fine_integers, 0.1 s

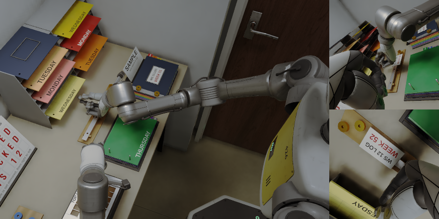R 805 -152 92, 98 -1 -21, -21 0 -98, 0, tips 17 39 134, 17 63 136, 7 47 80, -11 43 71. L 618 90 160, 13 -23 -96, -49 83 -27, 0, tips 25 -66 94, 24 -59 110, 6 -43 69, -11 -41 63. Base. Camera 346 483 1128, 12 -56 -82, -95 -31 8
80535,-15233,9184,-13556,13656,-11087,0,1666,3898,13390,1703,6253,13571,688,4748,7967,-1063,4348,7129,61816,8985,16047,-7966,29412,-4021,0,2482,-6631,9430,2393,-5865,11000,587,-4323,6940,-1090,-4106,6304,0,0,0

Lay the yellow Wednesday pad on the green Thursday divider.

81742,-15501,7920,-13582,13635,-11061,0,1632,3946,13398,1677,6245,13567,670,4773,7939,-1062,4347,7138,61824,8999,16042,-7967,29420,-4031,0,2383,-6633,10333,2305,-5121,7476,590,-4311,6930,-1088,-4108,6295,-10,-6,0
